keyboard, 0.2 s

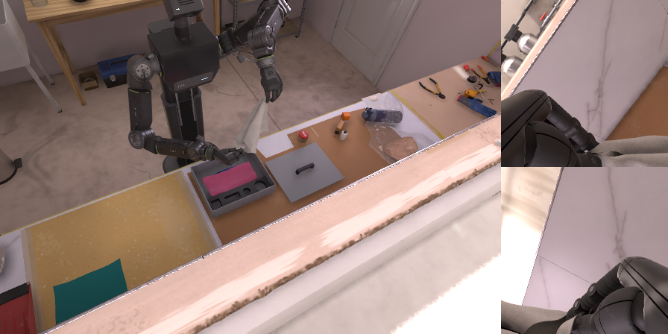R 26 973 743, 89 -32 31, 33 0 -94, 0, tips 12 36 105, 19 43 106, 4 41 106, -11 38 102, -23 40 92. L 117 738 797, 13 99 1, -33 4 94, 0, tips 12 -32 105, 19 -43 106, 3 -41 106, -11 -38 102, -23 -40 92. Base. Camera 1248, 6 83 56, 100 -7 0

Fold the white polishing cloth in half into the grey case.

R> a11 r5 s6 k2 q1 j5 L> d9 f11 w7 k1 j5
